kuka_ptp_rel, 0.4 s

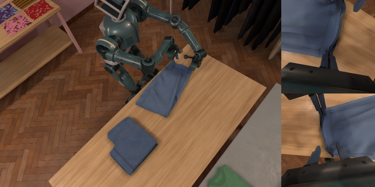R joints 90 2 -102 94 -108 79 -86, 428 71 869, 28 0 -96, 2 -100 0, 50. L joints 88 0 -120 36 -57 84 31, 554 69 830, -27 -1 -96, 0 100 -1, 3. Torso joints 364. Base. Camera 790 -848 2135, -33 37 -87, 87 47 -12

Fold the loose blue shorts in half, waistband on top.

R: PTP_REL {A1 0.32, A2 0.20, A3 0.28, A4 0.44, A5 0.27, A6 0.29, A7 0.08}
R: GRIP(45.9)
L: GRIP(0.0)
